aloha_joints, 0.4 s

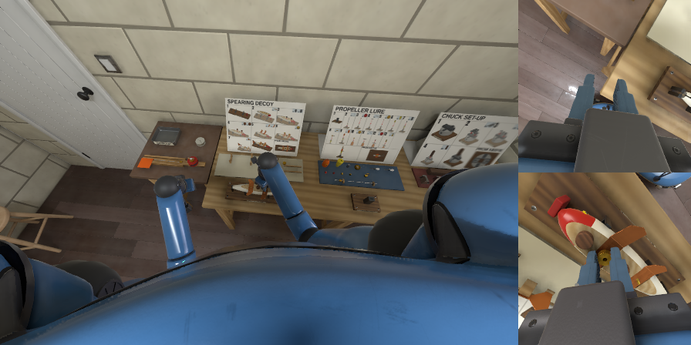R joints -19 4 103 0 -107 160, 436 -91 94, 0 0 -100, -63 77 0, 18. L joints 6 -9 124 0 -91 0, 456 254 157, 42 4 -91, 10 -99 0, 28. Torso joints 775. Camera 95 -9 863, 48 -7 -87, -15 -99 0
[0.102, -0.151, 2.173, 0.001, -1.588, 0.003, 0.30, -0.337, 0.072, 1.793, 0.001, -1.867, 2.790, 0.19, 0.775]

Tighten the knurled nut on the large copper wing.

[0.102, -0.151, 2.172, 0.001, -1.588, 0.003, 0.30, -0.335, 0.073, 1.796, 0.002, -1.870, 2.898, 0.35, 0.775]
